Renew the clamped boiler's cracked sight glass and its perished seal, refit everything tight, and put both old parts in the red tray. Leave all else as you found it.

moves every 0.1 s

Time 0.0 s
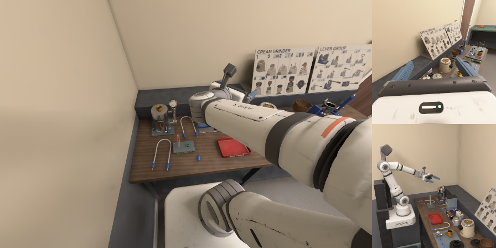C548 R551563357568516571572498431110e548521235

hold
hold
R500500501501501502500
R499501502502502505500
R499502503504503508500
R499503503505504510500
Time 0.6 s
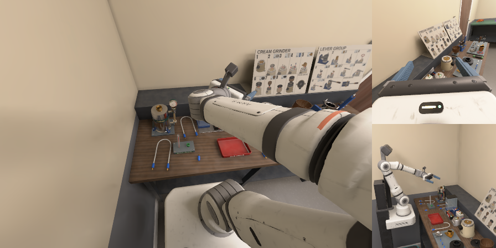C548 R550564358569519570570507429110e547520237

R498504504507505513500
R497505506509507516500
R496505507510509519500
R495507508511510521500
R493508508513512523500
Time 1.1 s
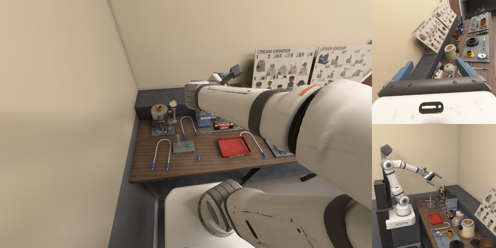C548 R548567361571530563550542424110e544518243

R492509509514514525500
R490510510515516527500
R489512510516518528500
R486513510516520528500
R484514511517522529500
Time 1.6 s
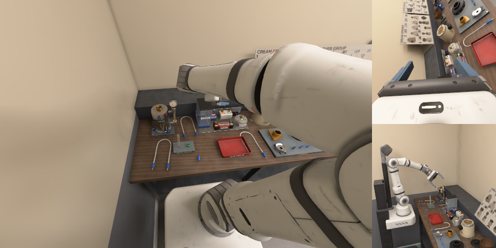C548 R542574367570550551493576435110e539515254

R481514511518524530500
R479515511518527530500
R477516512517529529500
R475516513517531528500
R473516512516532528500
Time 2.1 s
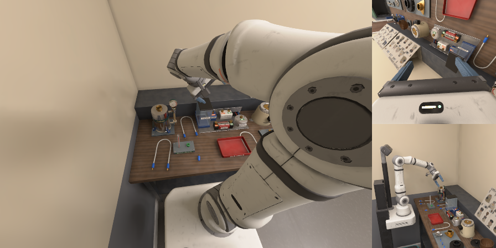C548 R530582373560571536429568485110e532513268

R471516512515533527500
R470516512514535526500
R469515513513536525500
R468514512511536523500
R467514512509535522500
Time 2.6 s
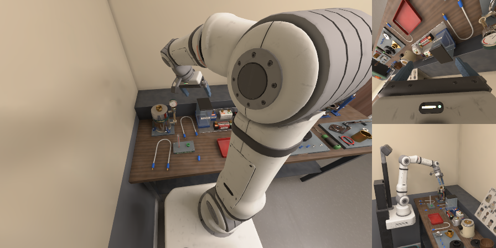C548 R513591380542588521419527552110e526515283

R467513512508535520500
R468512512506535519500
R468511511504534518500
R469509511503532516500
R471508510502530514500
